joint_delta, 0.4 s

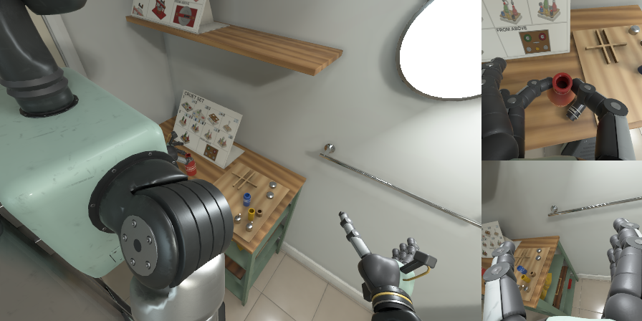R joints -30 25 67 125 -69 13 155, 409 -463 393, 91 35 -21, 30 -92 -25, 126, tips 0 -75 145, 23 74 147, 0 74 147, -23 74 147. L joints 38 74 -105 133 41 -45 143, 434 259 173, 77 -11 -62, -16 -99 -2, 19, tips 0 20 144, 23 -77 145, 0 -17 146, -23 -82 144. Torso joints 881. Base. Camera 4 -382 851, 58 45 -68, 64 -76 4

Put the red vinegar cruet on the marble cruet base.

R500499500500500500498500i500500500m500500500r500500500 L461437514483790337404485t500488495m500518493r500501500 T501 B500500500
